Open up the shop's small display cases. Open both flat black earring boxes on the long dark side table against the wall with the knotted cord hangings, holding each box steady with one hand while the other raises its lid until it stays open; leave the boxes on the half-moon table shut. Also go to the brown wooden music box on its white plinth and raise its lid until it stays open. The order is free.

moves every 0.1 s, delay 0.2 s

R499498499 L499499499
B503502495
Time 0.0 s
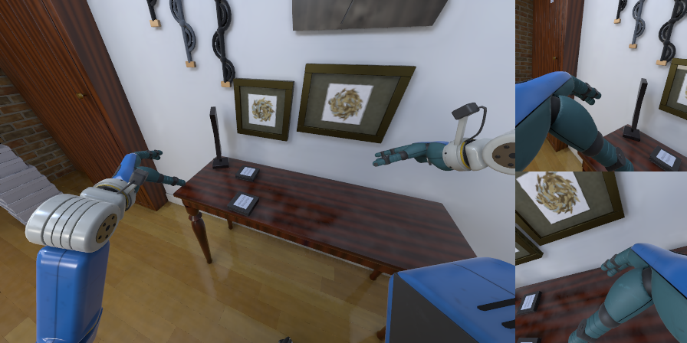C536 R583563352424553539558528576096t515488623i521606624m504606625e630579250 L440564342542551575570534437096t515512623i521394624m504394625e411620255 E484535

B510508481
B520515464
B529521450
R496498500 L496500500 B536524440
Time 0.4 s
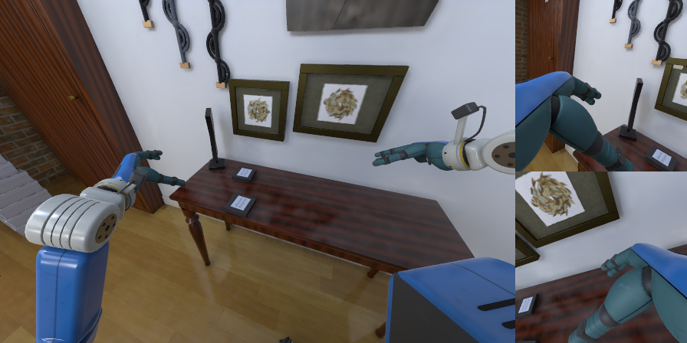C536 R582563352424552539558528576096t515488623i521606624m504606625e629579252 L440563342542551575570534437096t515512623i521394624m504394625e410620252 E484535

B538525436
B537525437
B531522445
B524516457
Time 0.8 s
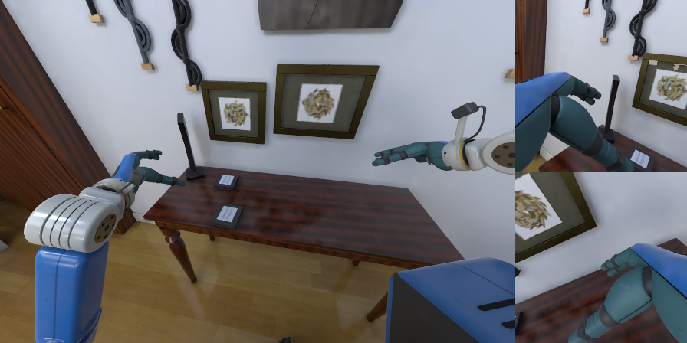C536 R583562352424553539558528576096t515488623i521606624m504606625e631579252 L440564342543551575570533437096t515512623i521394624m504394625e413620252 E484535

B514509475
hold
hold
hold
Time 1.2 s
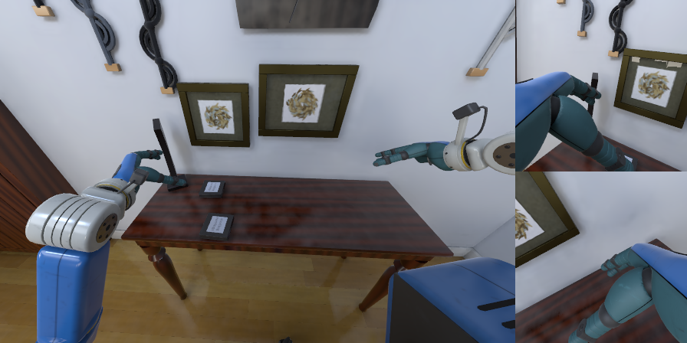C536 R583562352424553539558528576096t515488623i521606624m504606625e631579250 L441564341543551575570533437096t515512623i521394624m504394625e412620255 E484535

hold
hold
hold
hold
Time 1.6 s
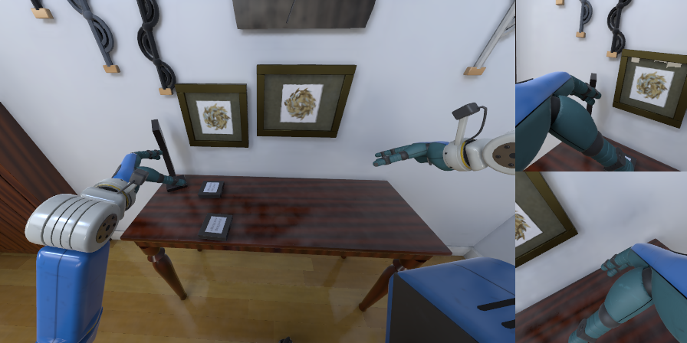C536 R583563352424553539558528576096t515488623i521606624m504606625e630579250 L440564342542551575570534437096t515512623i521394624m504394625e411620255 E484535

hold
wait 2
Lt511493502i500495498m500498500
Lt543468499i502485493m500490498
Lt559437483i504470481m500476494
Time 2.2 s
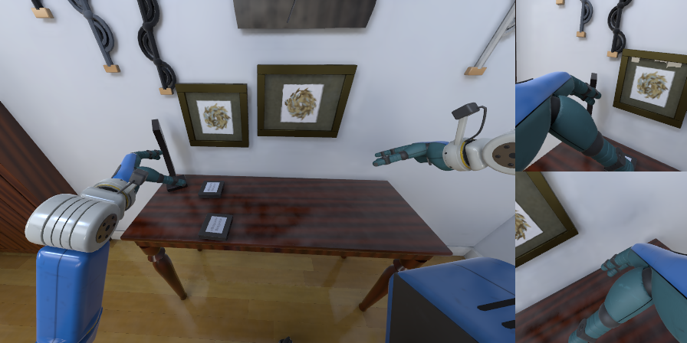C536 R583563352424553539558528576096t515488623i521606624m504606625e630579250 L440564342542551575570534437096t517511624i521393624m504393625e411620255 E484535

Lt545415463i505471479m500462483
Lt501414453i504477479m500466480
Lt483444467i502489489m500483488
Lt483475485i500497496m500492492
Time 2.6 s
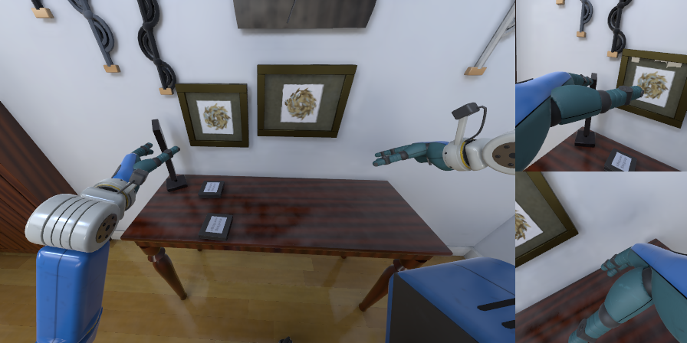C536 R583563352424553539558528576096t515488623i521606624m504606625e630579250 L440564342542551575570534437042t573414585i526360602m504352608e411620255 E484535

Lt491494498i498505505m501500500
Lt495508507i492533523m500529517
Lt489523511i490566528m500582513
Lt480537509i493576518m501599474
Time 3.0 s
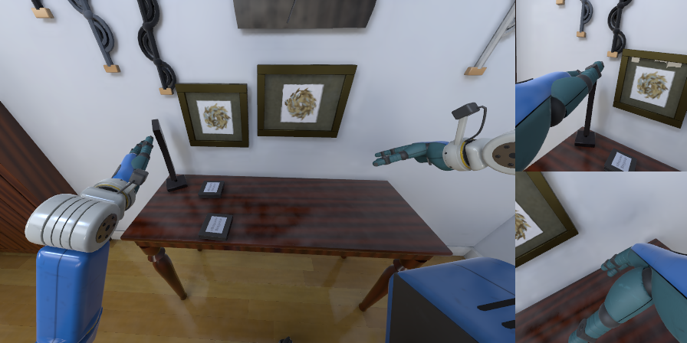C536 R583563352424553539558528576096t515488623i521606624m504606625e630579250 L440564342542551575570534437017t557404582i521377615m504368618e411620255 E484535

Lt469545497i498558504m502570452
Lt474534493i501529497m502527458
Lt484519495i501511498
Lt493507498i500504499
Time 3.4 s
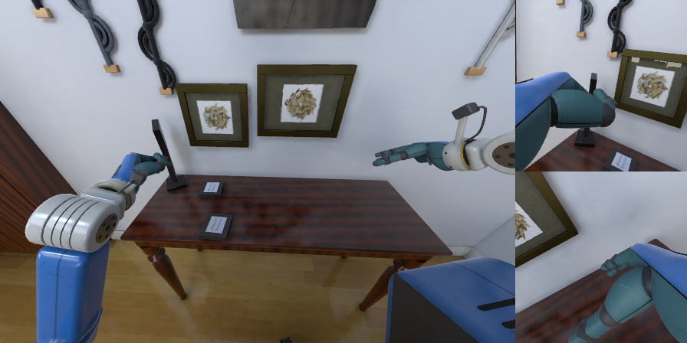C536 R583563352424553539558528576096t515488623i521606624m504606625e630579250 L440564342542551575570534437000t527451583i516445626m506456577e411620255 E484535

Lt498502498i500504499
Ri499500500m500496500 Lt498502499m500500499
Ri497500500m500476497 Lt498502499i501503499
Ri496500500m501449480 Li500502499
Ri495500500m502445456
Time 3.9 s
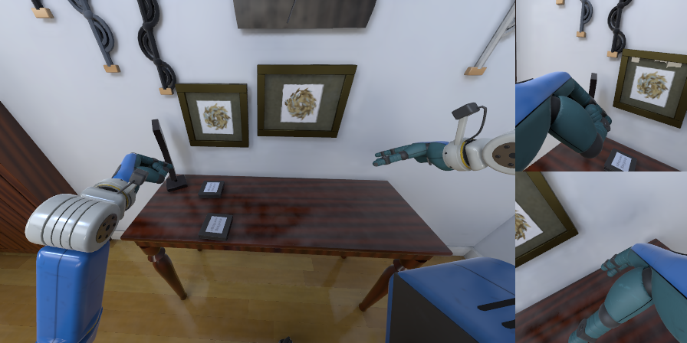C536 R583563352424553539558528576096t515488623i520606624m504598625e630579250 L440564342542551575570534437000t522455581i517451625m506457574e411620255 E484535

Rm502466457
Rm501488473 Li500502500
hold
Rm500499495
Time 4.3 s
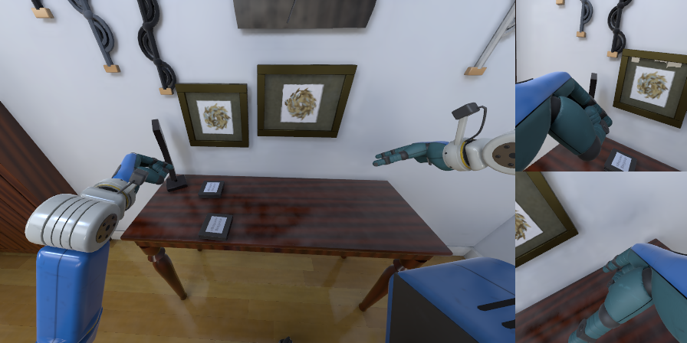C536 R583563352424553539558528576072t515488623i515605624m506545580e630579250 L440564342542551575570534437000t521456581i517452624m506457574e411620255 E484535

Li500499500
Rt500496498i507506498
Rt498487494i507512495m500500499
Rt499486494
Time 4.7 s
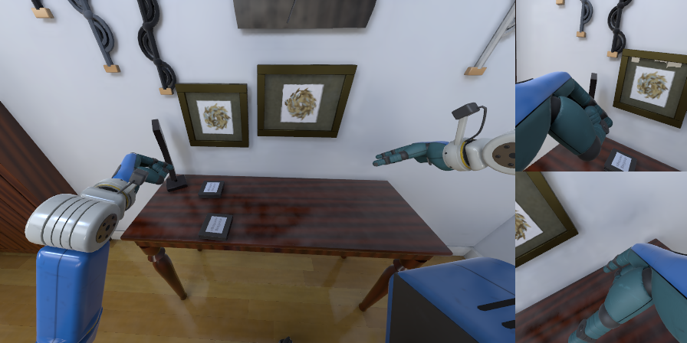C536 R583563352424553539558528576072t515488623i515606624m506544575e630579250 L440564342542551575570534437000t521456581i517453624m506457574e411620255 E484535

hold
Rt500496498
hold
hold
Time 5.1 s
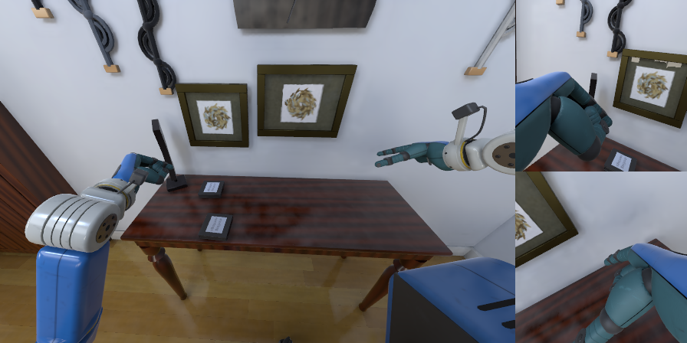C536 R583563352424553539558528576092t514473617i522617619m506544575e630579250 L440564342542551575570534437000t521456581i517452624m506457574e411620255 E484535

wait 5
R499497498
hold
R499497498
hold
hold
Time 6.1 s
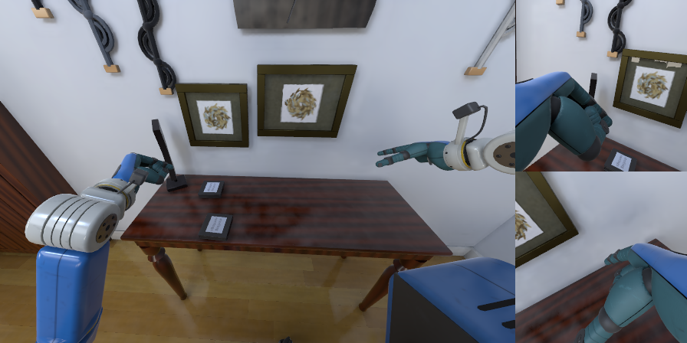C536 R583562351424553539558528576092t514473617i522617619m506544575e630579250 L440564342542551575570534437000t521456581i517452624m506457574e411620255 E484535

hold
R499499500
R500501503501500501500
R501505507501501503500e497509504
R502510513501501504500e495514508
R501514518502501505500e493518510
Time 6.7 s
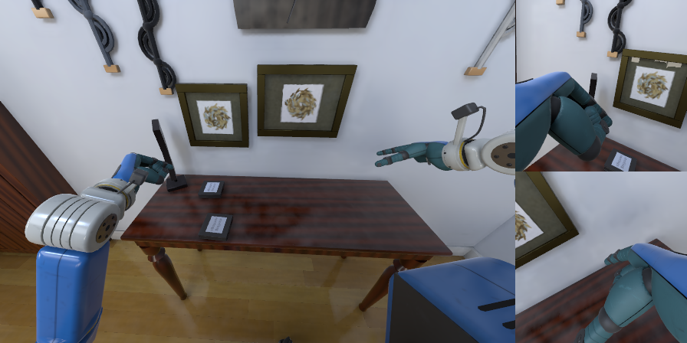C536 R583564354423550540558529576092t514473617i522617619m506544575e629580251 L440564342542551575570534437000t521456581i517452624m506457574e411620255 E484535

R499519523502501506500e491521513
R494524528502501507500e488525517
R489529533502501508500e485527521
R481533535502500507500e482528523
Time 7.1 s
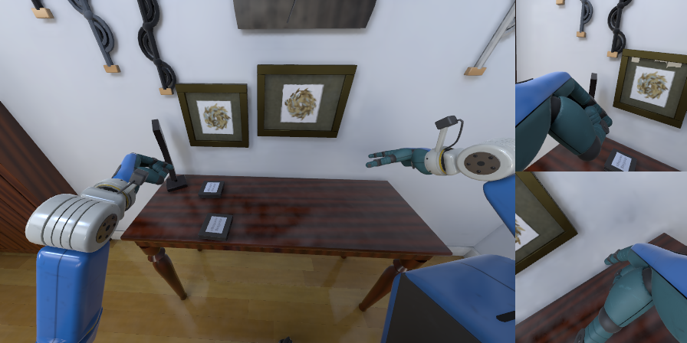C536 R581574366419542541556533576092t514473617i522617619m506544575e625589257 L440564342542551575570534437000t521456581i517452624m506457574e411620255 E484535

R471537537502498507500e478529527
R460539539503496506500e474529531
R447539539503495504500e470527534
R434537537503493503500
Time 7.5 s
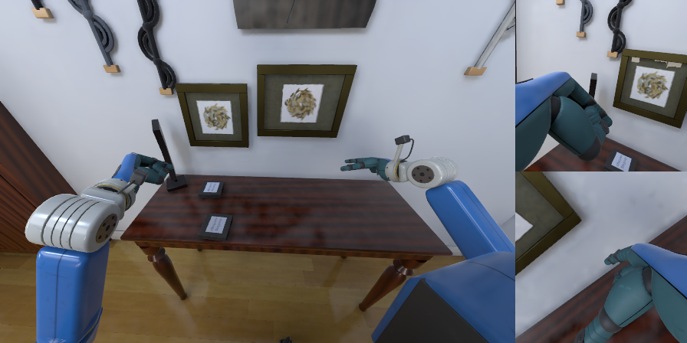C536 R567590382414532539549536579092t514473617i522617619m506544575e616601268 L440563342542551575570534437000t521456581i517452624m506457574e411620255 E484535

R421534533504491501500
R413530527505490499500e461516538
R406525520506489498500e460511538
R404518511507488497500e459507536
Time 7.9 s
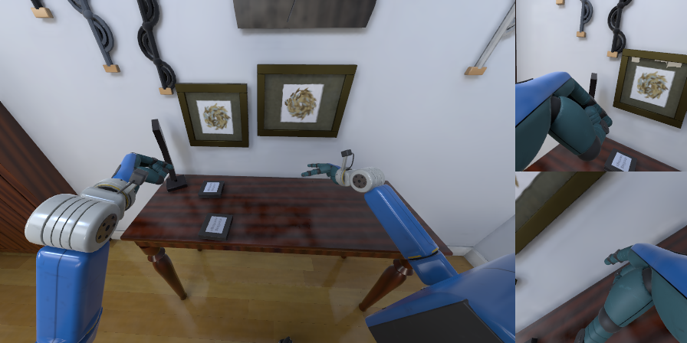C536 R532605395408529528537531588092t514474617i522617619m506544575e600610285 L440564341542551575570534437000t521456581i517452624m506457574e411620255 E484535

R402513504508486496500e458503534
R407509497509486495500e460499531
R412506491510487494500e462497527
R421503487510488494500e465495524
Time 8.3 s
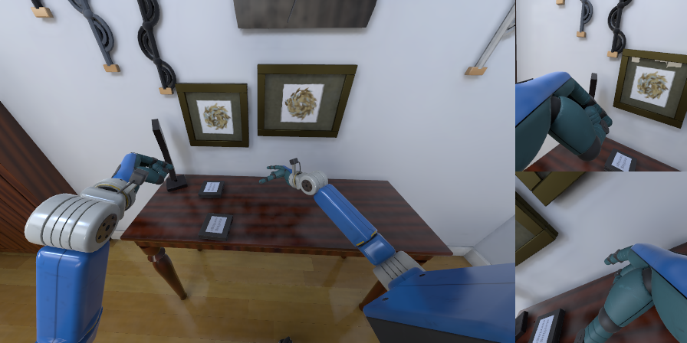C536 R491611395406532513519518596092t514474617i522617619m506544575e583612299 L440564341542551575570534437000t521456581i517452624m506457574e411620255 E484535

R431501485509488495500e469494520
R444500484509490495500e474493516
R457499486507492496500e480494512
R470499489505494497500e485495509
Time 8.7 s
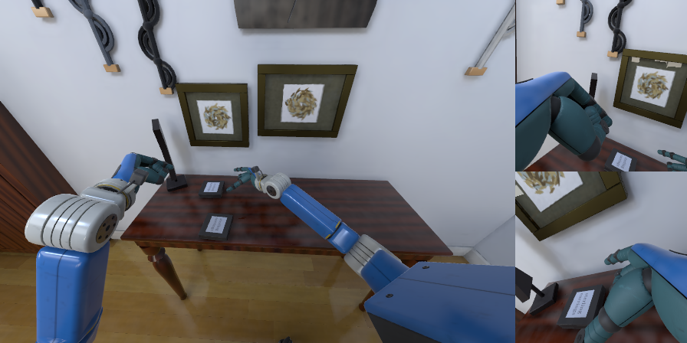C536 R464613388408539502504504600092t514473617i522617619m506544575e570610307 L441564341542551575570534437000t521456581i517452624m506457574e412620255 E484535

R482499493503496498500e491497506
R493498496e497498503
R499498498
hold
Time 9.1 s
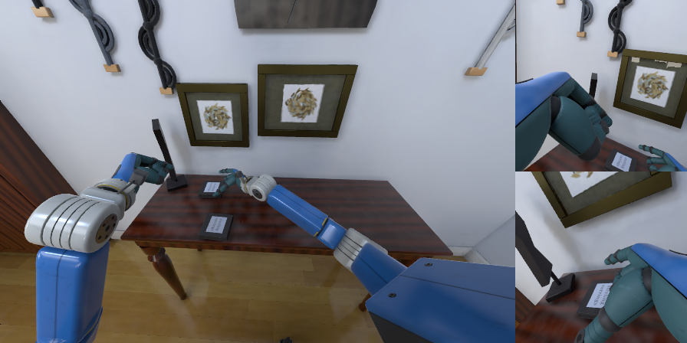C536 R457613386409541499499500600092t514473617i522617619m506544575e565608310 L441564341542551575570534437000t521456581i517452624m506457574e412620255 E484535

hold
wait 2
R502499500
hold
hold
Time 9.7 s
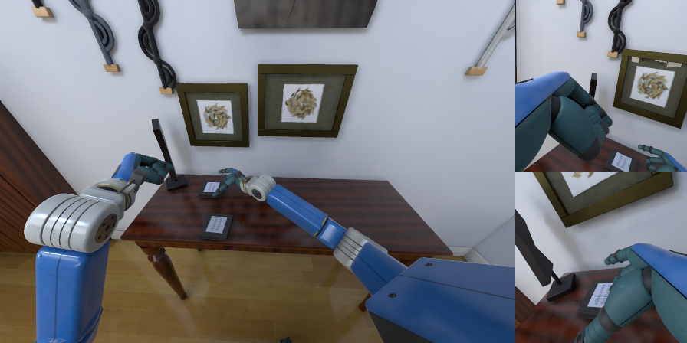C536 R458613386409541499500500600092t514473617i522617619m506544575e566608310 L441563341542551575570534437000t521456581i517452624m506457574e412620255 E484535

hold
R500501502 L497509509498501499500
R500504505 L494520520497502497500
R500506507 L491530529495503496500
R500507508 L489535533494503496500
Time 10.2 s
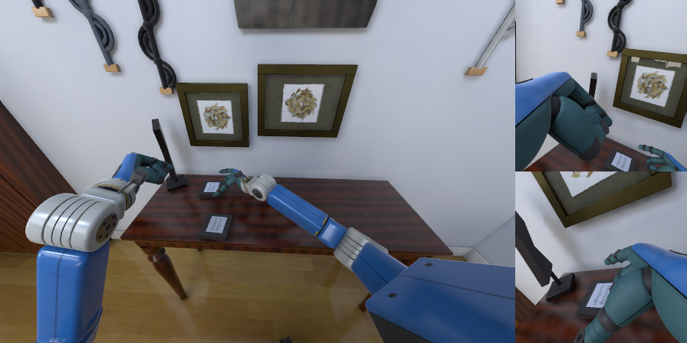C536 R457614388409541499500500600092t514473617i522617619m506544575e565607311 L439568346545552573570531436000t521456581i517452624m506457574e412621254 E484535

R500508509 L488538535494503496500
R500508509 L488538536494503495500
R500508509501500500500 L489537535494503495500
R500508509 L489536535494503495500e497494507
